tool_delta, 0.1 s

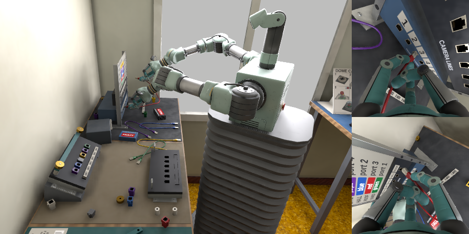R -184 507 1397, -82 57 -7, 57 82 5, 15, tips 0 27 100, 8 5 147, -9 5 147. L -232 626 1252, -77 64 -5, -64 -77 1, 16, tips 0 -28 100, 9 -5 147, -8 -5 147. Base. Camera 697, 2 48 88, 100 -5 0

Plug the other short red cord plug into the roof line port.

R500500500500500500502t500500500i480498490m520498489 L500503503500499501502t500500500i480502490m520501490 B500500500
